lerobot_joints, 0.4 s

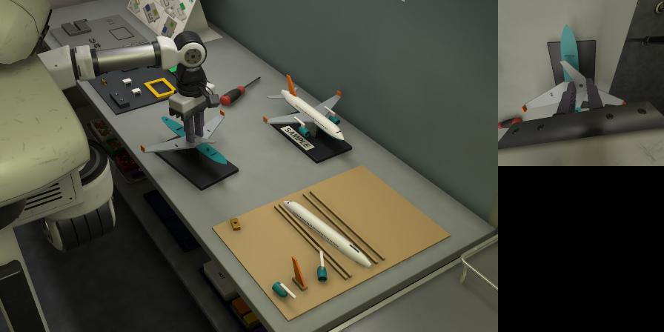R joints -94 101 87 109 78 90 55, 604 296 113, -1 -1 -100, -94 -34 1, 21. Torso joints 641. Base. Camera 110 -750 907, 42 67 -61, 85 -52 0
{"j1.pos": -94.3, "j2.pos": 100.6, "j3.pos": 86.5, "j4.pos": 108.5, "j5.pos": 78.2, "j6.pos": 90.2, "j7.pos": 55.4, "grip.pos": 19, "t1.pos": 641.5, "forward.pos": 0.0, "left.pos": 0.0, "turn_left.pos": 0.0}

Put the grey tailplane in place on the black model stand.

{"j1.pos": -95.4, "j2.pos": 102.4, "j3.pos": 88.9, "j4.pos": 98.7, "j5.pos": 77.2, "j6.pos": 89.3, "j7.pos": 31.1, "grip.pos": 0, "t1.pos": 641.5, "forward.pos": -0.1, "left.pos": 0.1, "turn_left.pos": 0.0}
